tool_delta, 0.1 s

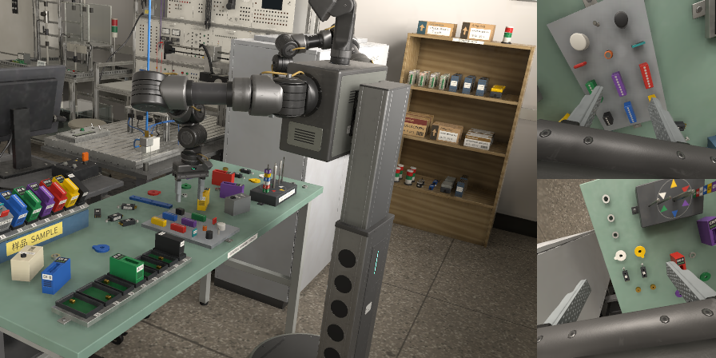R 82 448 2279, 1 100 0, -45 0 -89, 110. L -204 639 1684, 0 100 -1, -85 -1 -52, 66. Base. Camera 761, 3 31 95, 100 -9 0

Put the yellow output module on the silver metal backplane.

R500500500500500500500 L444457500500500520500 B500500500
